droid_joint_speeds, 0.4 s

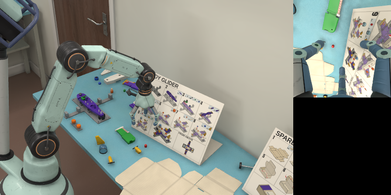R joints 20 11 101 4 57 0, 424 -150 126, 0 0 -100, 93 -37 0, 97, tips 0 -57 147, 49 28 147, -49 28 147. Torso joints 157. Base. Camera -682 -1158 1300, 61 55 -57, 67 -74 0

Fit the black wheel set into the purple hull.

[-0.01, 0.00, 0.00, 0.00, 0.00, 0.01, 0.32, 0.000, 0.000, 0.000, 0.000, 0.000, 0.000, 0.000, 0.000, 0.000, 0.000, 0.016, -0.168, -0.117]
